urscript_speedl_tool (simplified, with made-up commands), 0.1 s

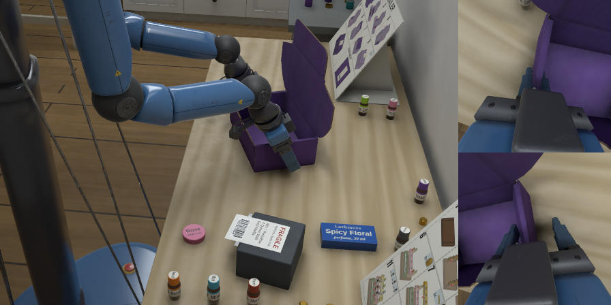R 163 807 1116, 42 89 16, 24 7 -97, 71. L 101 826 1357, 43 90 11, 25 0 -97, 13. Base. Camera 851, 1 58 81, 100 -2 0

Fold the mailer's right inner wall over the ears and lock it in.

right: speedl(in_tool([-0.016, -0.017, 0.032, -0.05, 0.06, -0.03]), a=5)
right: rq_move(165)
left: speedl(in_tool([0.000, 0.000, 0.000, 0.00, 0.00, 0.00]), a=5)
left: rq_move(255)
set_base([0.000, 0.000, 0.00])
